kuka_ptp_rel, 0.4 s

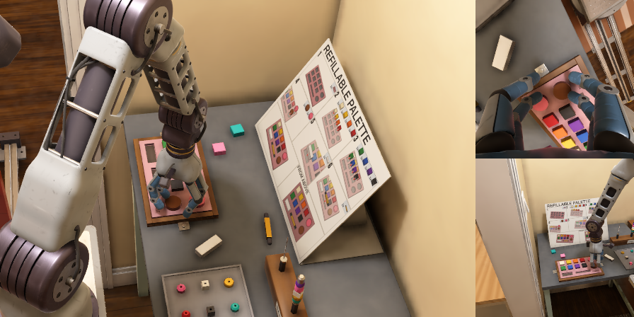R joints -48 35 125 -4 27 -98, 557 300 49, -6 -11 -99, -86 51 0, 44, tips 19 -30 147, 18 30 147, -18 30 146, -18 -30 147. Torso joints 416. Base. Camera 373 -773 1401, 19 65 -74, 98 -21 6

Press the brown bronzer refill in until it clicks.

PTP_REL {A1 1.70, A2 1.55, A3 -0.38, A4 -0.63, A5 -1.20, A6 -1.09}
GRIP(44.0)
